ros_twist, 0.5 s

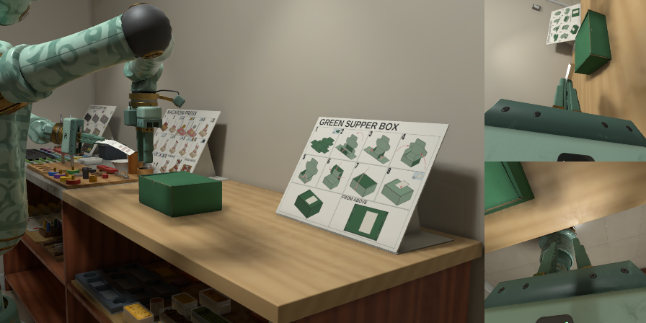R 396 -190 179, 0 0 -100, -4 -100 0, 30. L 425 251 183, 69 -71 -13, -8 10 -99, 0. Base. Camera -57 -1313 327, 54 83 -13, 84 -54 0

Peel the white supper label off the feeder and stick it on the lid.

right_twist: {linear: {x: 0.119, y: 0.058, z: -0.002}, angular: {x: 0.01, y: 0.01, z: 0.03}}
right_gripper: {position: 0.030}
left_twist: {linear: {x: 0.100, y: -0.094, z: 0.000}, angular: {x: 0.00, y: 0.00, z: 0.20}}
left_gripper: {position: 0.000}
cmd_vel: {linear: {x: 0.000, y: 0.000}, angular: {z: 0.000}}
